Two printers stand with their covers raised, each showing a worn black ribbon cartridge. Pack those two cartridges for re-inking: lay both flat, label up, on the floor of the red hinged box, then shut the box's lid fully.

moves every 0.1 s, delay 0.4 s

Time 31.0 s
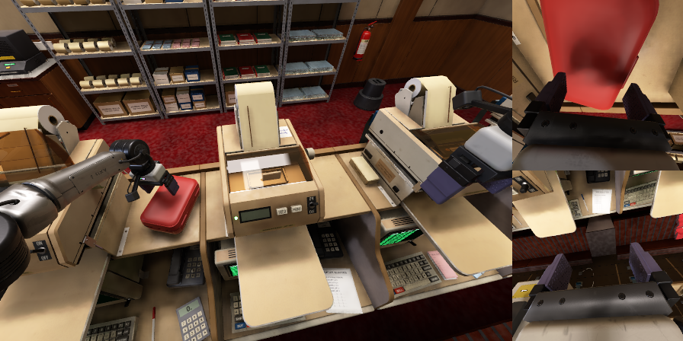C549 R585565295500600500598500519094e646543246 L420638346514599498403514518092e400569270

L500514500
L501513499
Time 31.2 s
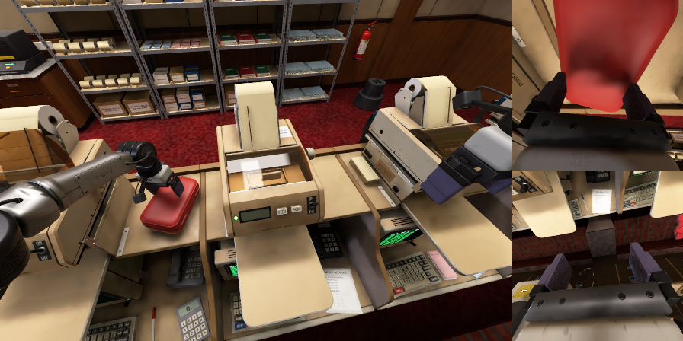C549 R585565295500600500598500519094e645543247 L424641346514599498403514518092e401569271

hold
L501509498499500498500
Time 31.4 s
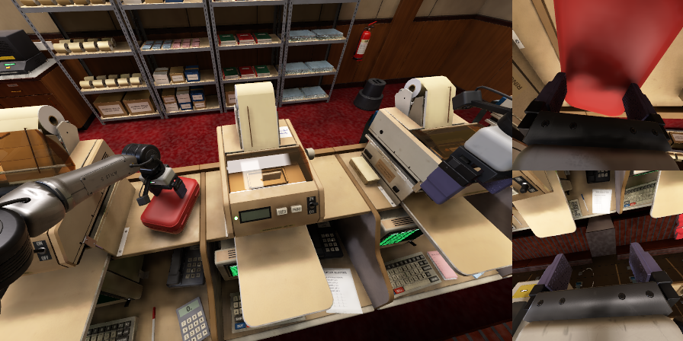C549 R584565295500600500598500519094e646544246 L424642346513599498403513518091e402569271

hold
hold
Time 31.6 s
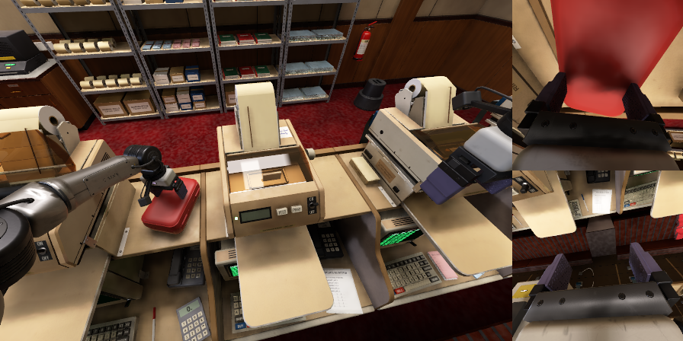C549 R584566295500600500598500519094e646544246 L424643346512599498402512518091e403570271

L502498498
L502487497
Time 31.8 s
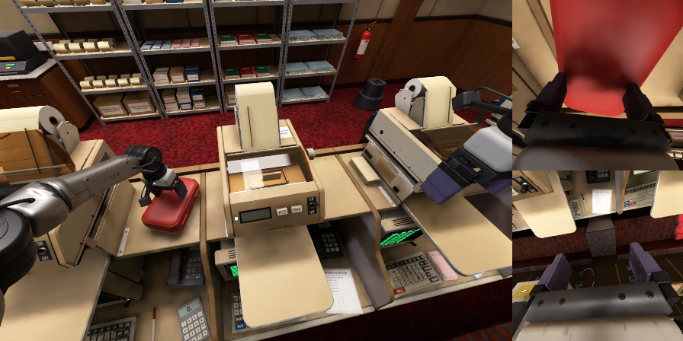C549 R584566295500600500598500519094e646544246 L424643346511599498402511518091e403570272

L501471494500500498500
L501459489501500501500
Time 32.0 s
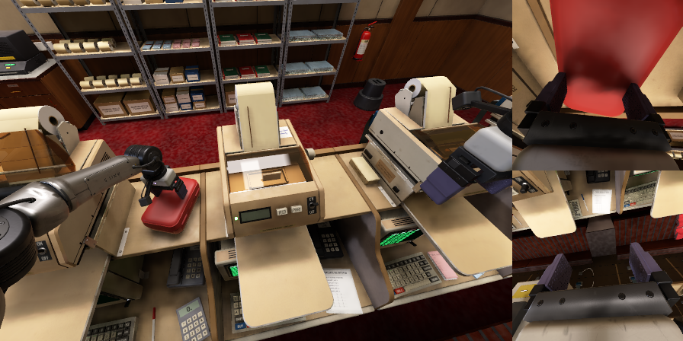C549 R585566295500600500598500519094e646544246 L424643346511599498402511518091e403570272

L503458480501500503500
L504462473500500504500
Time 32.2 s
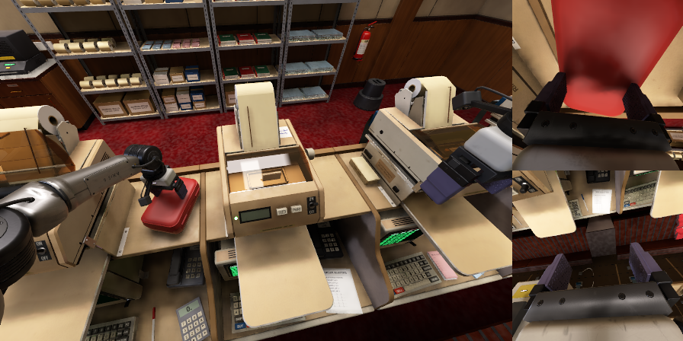C549 R585565295500600500598500519094e645544247 L424641345512599497402513518092e402569271

L503466472500500505500
L503469475501500505500
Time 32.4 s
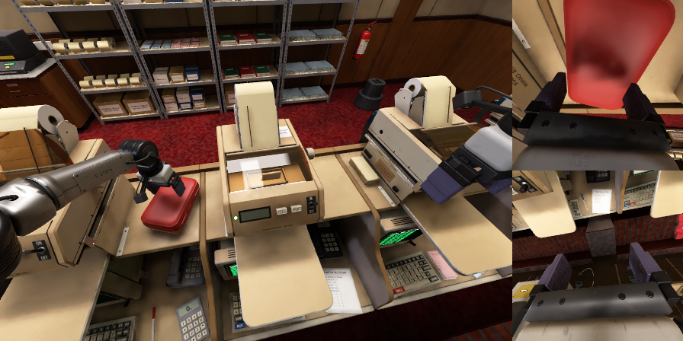C549 R585565295500600500598500519094e646544246 L424633343511599498402512518092e399562269

L503476481500500504500
L502483487500500502500
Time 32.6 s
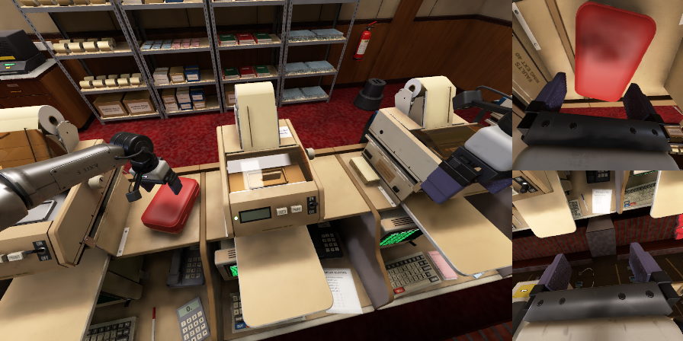C549 R585565295500600500598500519094e646544246 L425624338509600499402509518092e395555265

L501492493
hold
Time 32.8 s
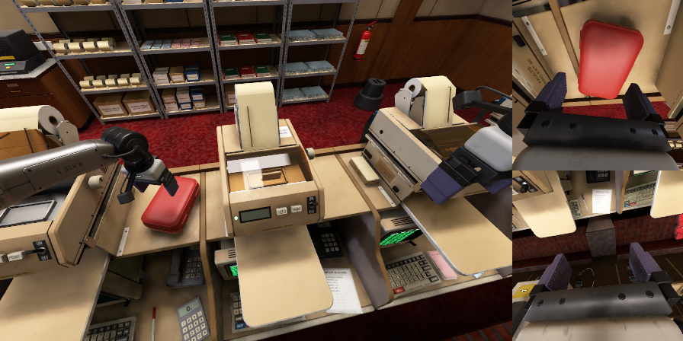C549 R585565295500600500598500519094e646544246 L426618332505600500402505518092e392549261

hold
hold
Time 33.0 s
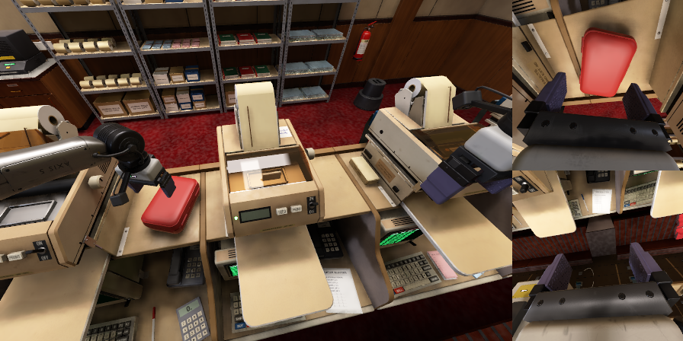C549 R585565295500600500598500519094e646544246 L426614329503600500402503518092e391545258

hold
hold
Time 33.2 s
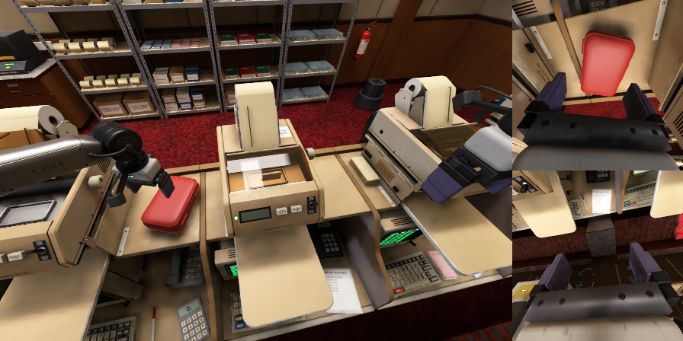C549 R585565295500600500598500519094e646544246 L426613328503600500402503518092e390545258

hold
hold
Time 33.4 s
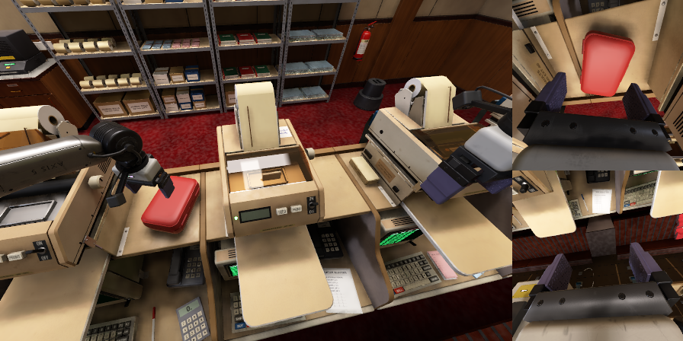C549 R585565295500600500598500519094e646544246 L426613328503600500402503518092e390545258

hold
hold
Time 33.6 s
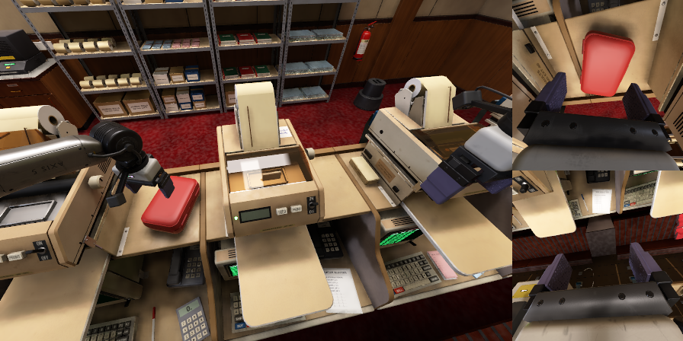C549 R585565295500600500598500519094e646544246 L426613329503600500402503518092e390545258

hold
hold
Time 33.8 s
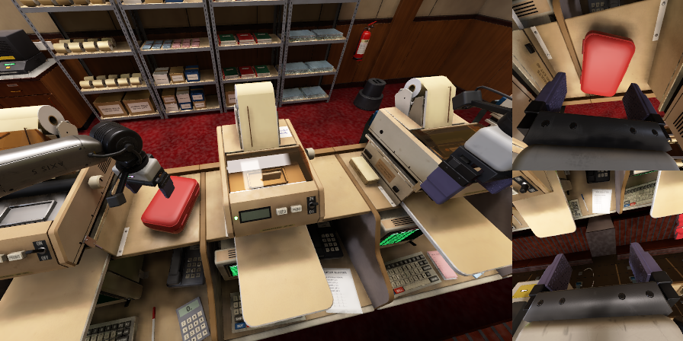C549 R585565295500600500598500519094e646544246 L426613329503600500402503518092e390545258

hold
hold
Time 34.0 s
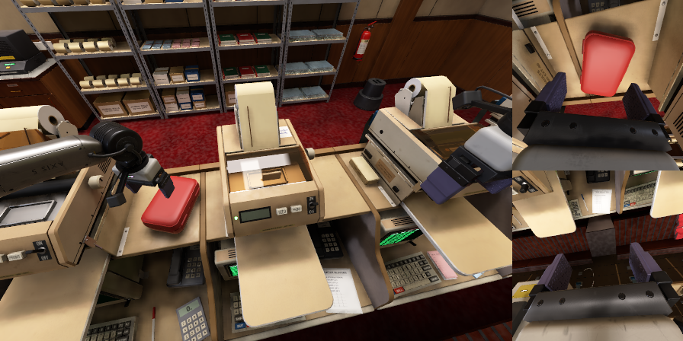C549 R585565295500600500598500519094e646544246 L426613329503600500402503518092e390545258

done
